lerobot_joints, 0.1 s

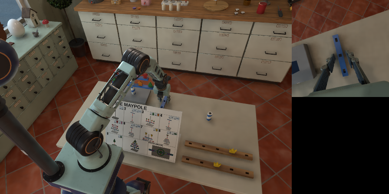R joints 24 58 9 89 -10 19 -8, 625 -169 28, 27 -2 -96, -5 -100 0, 43. Torso joints 371. Base. Camera -293 -397 1065, 64 25 -72, 29 -95 -8
{"j1.pos": 24.0, "j2.pos": 58.0, "j3.pos": 9.1, "j4.pos": 88.9, "j5.pos": -10.0, "j6.pos": 18.5, "j7.pos": -8.1, "grip.pos": 31, "t1.pos": 371.4, "forward.pos": 0.0, "left.pos": 0.0, "turn_left.pos": 0.0}

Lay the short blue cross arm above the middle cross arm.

{"j1.pos": 23.7, "j2.pos": 58.3, "j3.pos": 8.9, "j4.pos": 88.9, "j5.pos": -10.1, "j6.pos": 18.0, "j7.pos": -7.9, "grip.pos": 31, "t1.pos": 371.4, "forward.pos": 0.0, "left.pos": 0.1, "turn_left.pos": 0.0}
